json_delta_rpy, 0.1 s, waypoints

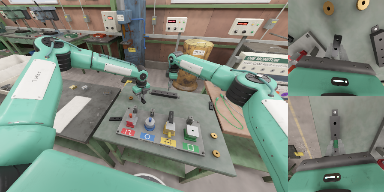R 756 -30 113, 0 0 -100, -99 -16 0, 15. L 610 154 65, -1 -1 -100, 75 -67 0, 22. Base. Camera 137 20 559, 70 17 -69, 24 -97 0

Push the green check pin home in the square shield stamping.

{"right": {"position": {"x": -30.2, "y": -12.5, "z": 38.5}, "rotation": {"roll": 0.0, "pitch": 0.3, "yaw": 0.0}, "grip": 0.00}, "left": {"position": {"x": -28.9, "y": 5.9, "z": 24.8}, "rotation": {"roll": -0.1, "pitch": -0.1, "yaw": -12.1}, "grip": 0.00}, "base": {"forward": 0.4, "left": 0.0, "turn_left": 0.0}}
